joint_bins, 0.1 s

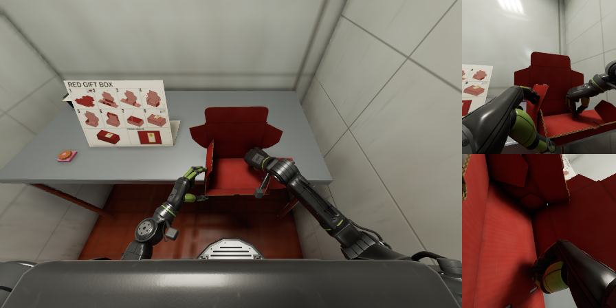R joints 13 27 -37 114 15 -56 -12, 467 -98 827, 42 -14 -90, 60 78 16, 0, tips 14 36 124, 22 48 124, 6 49 124, -10 43 56, -22 42 51. L joints -32 16 -6 120 109 -20 -63, 347 98 877, 48 -73 -49, -76 -7 -64, 88, tips 15 5 124, 23 -100 124, 7 -97 125, -9 -41 66, -21 -39 60. Torso joints 447. Base. Head 0 54. Camera 93 1 1407, 59 0 -80, 0 -100 0

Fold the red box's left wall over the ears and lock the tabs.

128 128 128 128 128 128 128 0 128 128 128 128 128 128 128 128 128 128 128 128 128 128 128 131 131 126 128 126 130 132 207 128 131 128 128 131 128 128 131 128 128 128 128 128 128 128 128 128 128 128 128 128
